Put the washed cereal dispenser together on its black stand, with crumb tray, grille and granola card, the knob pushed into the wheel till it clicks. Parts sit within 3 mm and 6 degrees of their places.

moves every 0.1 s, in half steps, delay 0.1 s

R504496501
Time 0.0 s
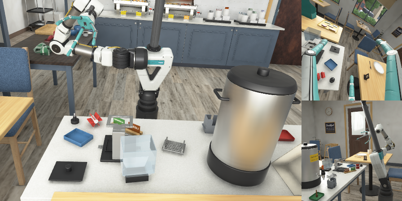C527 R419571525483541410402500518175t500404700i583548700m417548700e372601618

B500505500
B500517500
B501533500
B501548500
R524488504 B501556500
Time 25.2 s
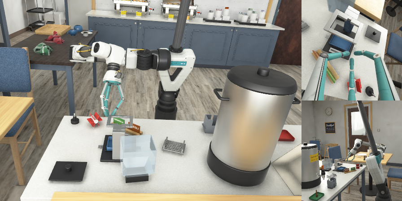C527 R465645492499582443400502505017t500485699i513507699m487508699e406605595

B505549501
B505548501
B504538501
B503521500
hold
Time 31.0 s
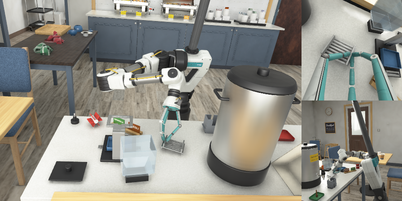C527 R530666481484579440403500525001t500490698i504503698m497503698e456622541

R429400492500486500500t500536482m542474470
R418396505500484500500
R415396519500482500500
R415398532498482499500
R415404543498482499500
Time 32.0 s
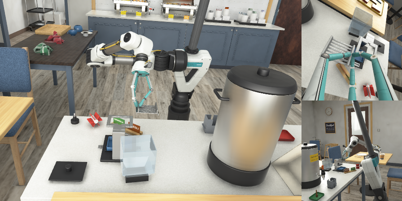C527 R494629493499579438400500501000t500491697i504503698m498504698e432606585

R398552537500492500500
R406576514
R417588484
R426592456
R444586430500498500500
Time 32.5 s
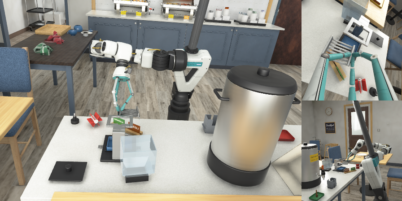C527 R473643497502579438400500497000t500491697i504503698m498504698e430603618

R460580412
R486564406
R502552410
R512532430
R511514451
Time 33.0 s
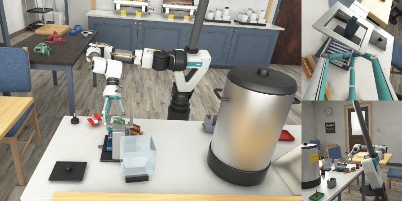C527 R467659479503579439400500496000t500491697i504503698m498504698e429604607

R507500473
R505496487
hold
hold
hold
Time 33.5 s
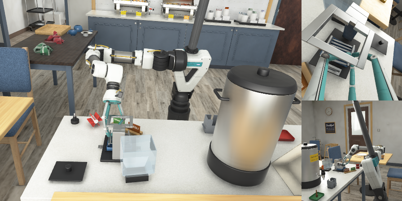C527 R468660473503579438400500496000t500491697i504503698m498504698e430606599

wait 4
R501498503494506492500
R501498504489512483500
R498500506486516478500e498498535
R498500506484516478500
R501504503
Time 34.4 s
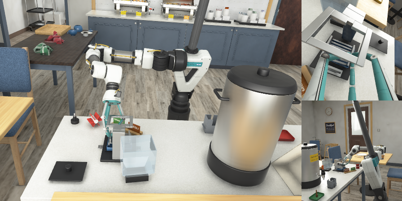C527 R468660473505575434400507501000t500491697i504503698m498504698e429605603

R501506503494506492500
R501508503
R499508502
R497504501
R496500501499500502500
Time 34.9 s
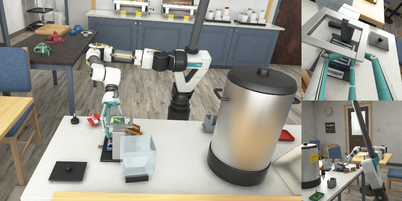C527 R468662473506572431401514506000t500491697i504503698m498504698e429605606

R499498502500500506500
R503498503498500512500
R509498503498500512500
R509496505498502512500
R507496509
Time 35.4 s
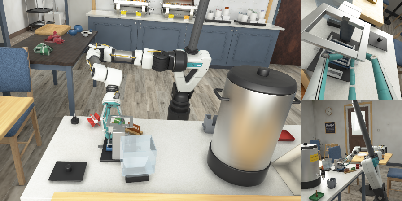C527 R467663473503572430401509506000t500491697i504503698m498504698e429605606

R505498510502500505500
R502498507508500503500
R502500501515500501500
R505504493517500500500
R503508491515500501500
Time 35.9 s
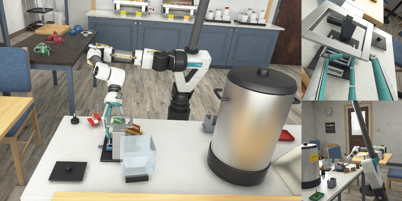C527 R467663474500574433400505506000t500491697i504503698m498504698e429605603

R505512493510500501500
R501512496
R503508499504500501500
R502504501
hold
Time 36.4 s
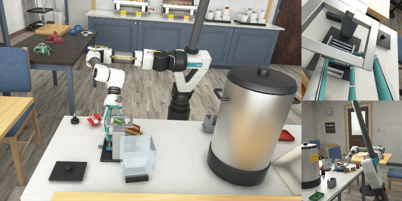C527 R468666473499579439400504507000t500491697i504503698m498504698e430607598

Rt500534483
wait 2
Rt500489500i507503501m491502501
Rt500488499
Rt500488499
R501498503t500494501m490504503
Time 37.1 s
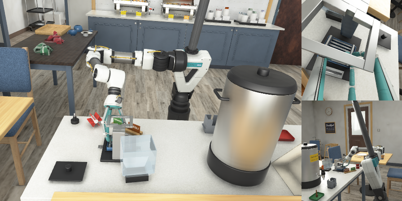C527 R468666473499579439400504507007t500484696i508504698m496504697e430607597

Rt500503501m484506504
Rt500506501m479507506
Rm476508505
Rt500502500m475507505
Rt500501500m475507505
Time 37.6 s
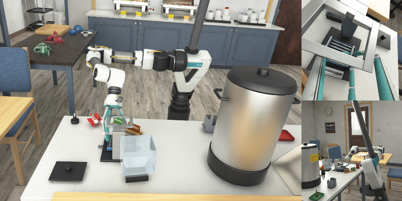C527 R468666472499579439400504507013t500484697i511506699m491506698e430607597

hold
Rm478506505
Rm479507505
Rm480507505
R499504504m481507505
R495490509m482507505
R490474518501502496500
R488472542500514481500m484508504
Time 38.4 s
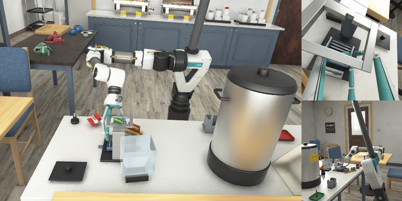C527 R468665472499579439400504507015t500485697i511506699m488506699e430607597

R489478564500528464500m493508502e496488579
R492484578501538448500m506502499
R494486578503542442500
R494486572506544439500t500498501m506499499
R497482563509544437500t500497502
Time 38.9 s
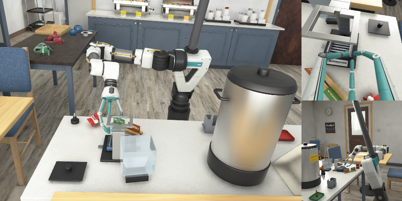C527 R466661485508579439408530526021t500485697i511506699m481513702e430604613

R496478554513544437500t500497502
R496478547515544438500t500498501e509504554
R497480546519542439500e509508541
R498480544523542440500t500499500e508504539
R500480544527542441500e507502530
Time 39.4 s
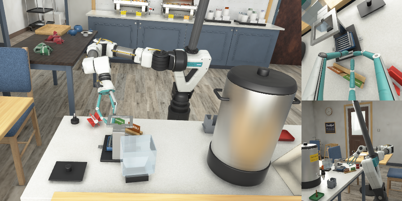C527 R466657497524577441444561556022t500481699i511506699m483513702e432603628

R500482544528542442500
R500486544532540443500
R499488546536540445500
R499492546539540448500
R497494546540540450500
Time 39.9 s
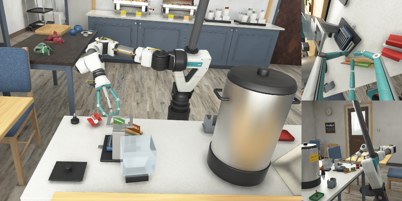C527 R466654506540575447494560580023t500480699i511506699m483513702e434601635

R495498545542538451500
R496500543546538452500
R496504541547538455500e501486496
R500508538547536461500e500488494
R500508530538528469500e499490491
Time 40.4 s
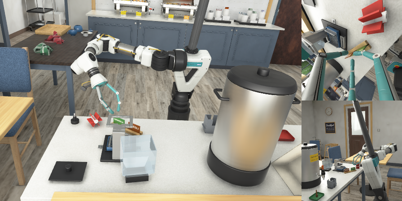C527 R466654516553573458536525590023t500480699i511506699m483513702e435597637

R501508522529520476500e498490489
R502504513519512488500e498494489
R503502510511506493500
hold
hold
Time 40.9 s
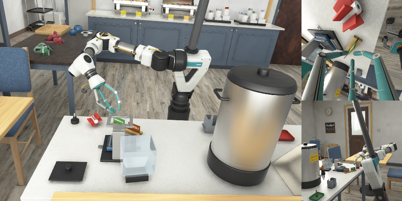C527 R466656521560572465552499586023t500480699i511506699m483513702e435595637

hold
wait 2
R504510499497500501500
R507524498497498503500
R510532497
R510532497
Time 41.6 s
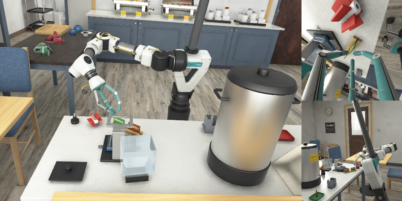C527 R467658521560572464552500586023t500480699i511506699m483513702e435595637

R510528497
R510526497
R507518498
hold
hold
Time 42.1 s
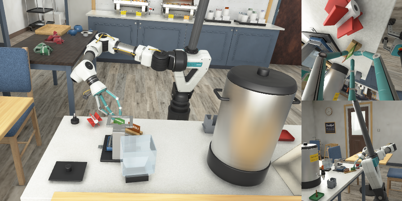C527 R468664520560572464551500586023t500480699i511506699m483513702e434596635

hold
Rt500503500i498499501m506493498
Rt500505500i497498501m508492498
Rt500505500i496498500m508494498
Rt500505500i495497499m506496499
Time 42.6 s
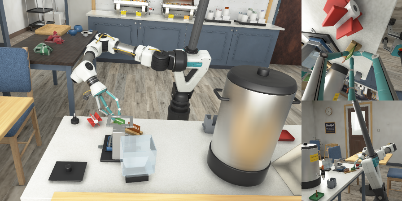C527 R469665520559572464551500586013t500484699i509505700m489506700e434596635

Rt500505500i495497500m505497500
Rt500505500i496498500m504497500
Rt500501500i496498500m505498500
Rt500506497i491495496m508495496
Rt500514494i483490491m517490491
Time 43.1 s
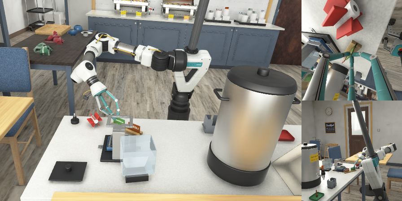C527 R468665520559572464551500586003t500488700i505503700m495503700e434596635

Rt500519492i476486487m524486487
Rm523487488
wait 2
R502476494500498500500
R502458482500492500500
R503450442500472500500
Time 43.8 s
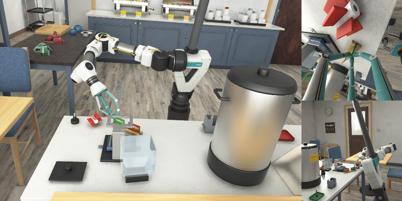C527 R468664520560572465551500586000t500491698i504502699m496502699e434596634

R506458403500452500500
R511474377500436500500
R517488379500430500500
R519496401499436502500
R520500424499450502500
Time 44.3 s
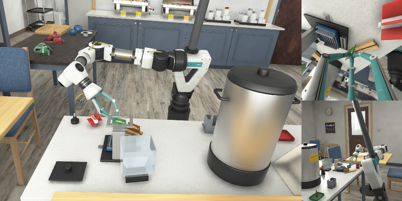C527 R470657502568572487519500598000t500491698i503502699m496502699e429605602

R513500450499470502500
R509498467
R504498482
R503496491
hold
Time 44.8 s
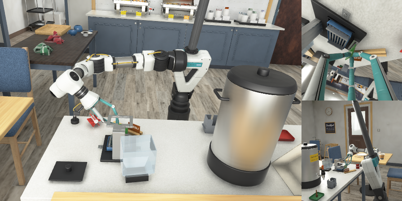C527 R472658491569572503495500600000t500491698i503502699m496502699e434614578

hold
hold
hold
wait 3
R500502500505494498500
R500504500508488496500
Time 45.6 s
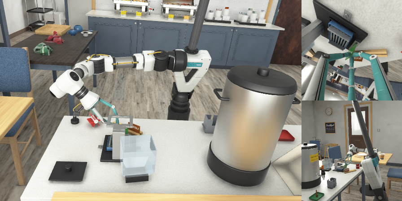C527 R472657490569572503496500600000t500491698i503502699m496502699e434614578

R503506499508488496500
R502506501
hold
R501502504
R503504503
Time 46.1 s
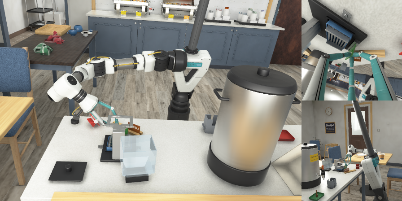C527 R472659490570571510490496599000t500491698i503502699m496502699e436616572

R503506503
R503510503
R501514503
R501516503
R499518502
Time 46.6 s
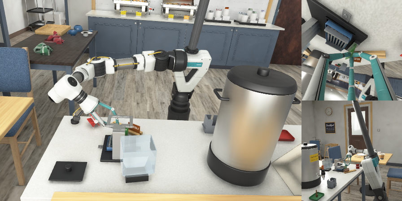C527 R473660490570570510490497599000t500491698i503502699m495502699e436616573

R499516502
hold
R499506504
hold
hold
R497506503501500498500
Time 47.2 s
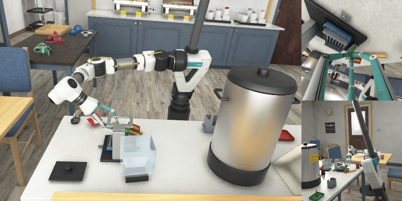C527 R472662490570570510490497599000t500491698i502502699m495502699e436616573

R495506502499500496500
R495506502499500491500
R495504502499500491500
R495504502499500491500
R495504502499500491500
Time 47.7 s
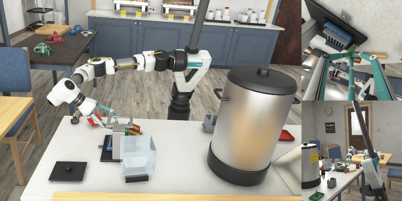C527 R472662490574567509489498599000t500491698i502502699m495502699e436617573

R495502502499500491500
R495502502501500492500e506504489
R497502503500500494500e504502489
R499502502
hold
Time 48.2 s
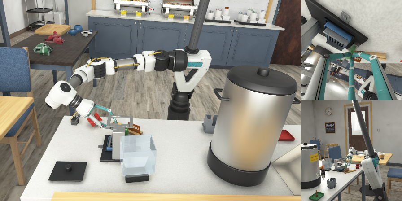C527 R471661490578562509489500599000t500491698i502503699m495502699e436617572

hold
hold
Rt500488503i505502499m496503499
Rt500487504
Rt500487503i506502499m495504499
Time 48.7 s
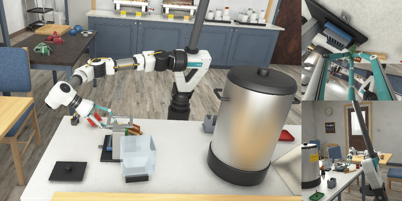C527 R471662490578562509489500599004t500486699i504503698m493503698e436617572

Rt500497501i507504501m493505501
Rt500504498i508504501m492505501
Rt500506498i508505501m492505501
Rt500505499i508505501m493504501
Ri507504501
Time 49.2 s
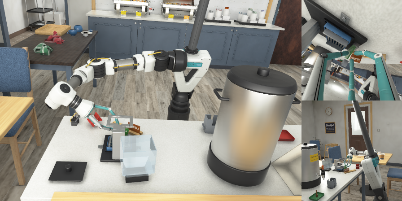C527 R471662490578562509489500599024t500483700i515509699m482510699e436617572

hold
hold
R497486503
R491474501
R487464500
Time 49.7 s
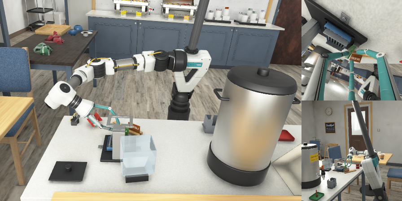C527 R471661490578562509489500599029t500485700i521512700m479512700e436617572

R489466501
R493476502
hold
hold
R503496503
